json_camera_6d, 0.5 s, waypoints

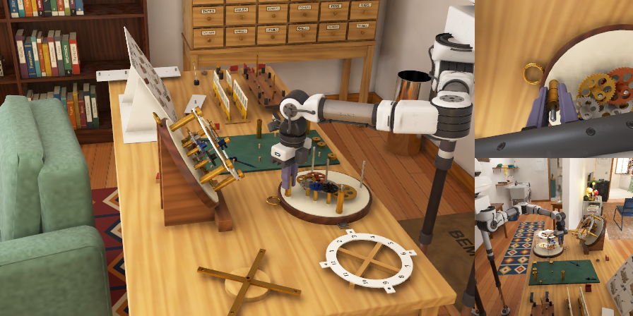R 137 66 1538, -3 88 47, 70 -32 64, 15. Base. Camera 848, 2 -88 -48
{"arm": {"position": [0.137, 0.066, 1.538], "rotation": [-0.718, -0.346, 0.604, 0.695, -0.322, 0.643], "gripper": 0.015}, "base": [0.000, 0.000, 0.000]}

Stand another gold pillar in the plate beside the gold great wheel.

{"arm": {"position": [0.137, 0.066, 1.539], "rotation": [-0.719, -0.344, 0.604, 0.695, -0.330, 0.639], "gripper": 0.029}, "base": [0.000, 0.001, 0.000]}
